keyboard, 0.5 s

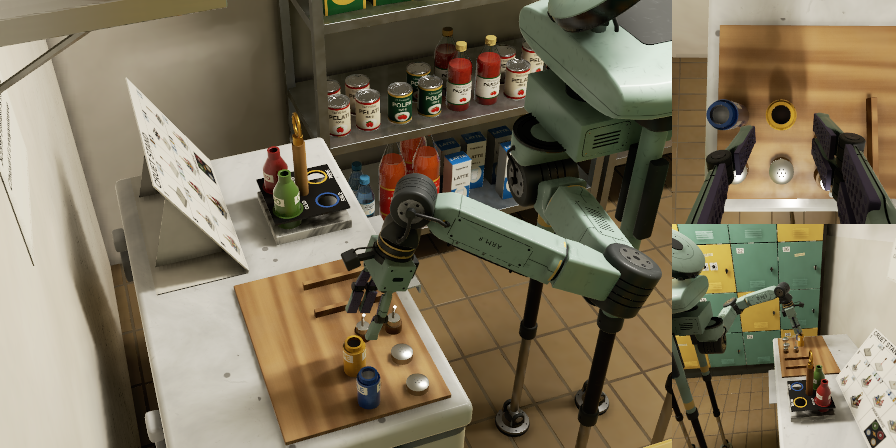R 10 1049 1011, -32 94 -10, -30 0 95, 56. Camera 1181, -3 64 77, 100 4 0

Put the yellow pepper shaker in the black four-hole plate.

> a1 f9 s3 j1
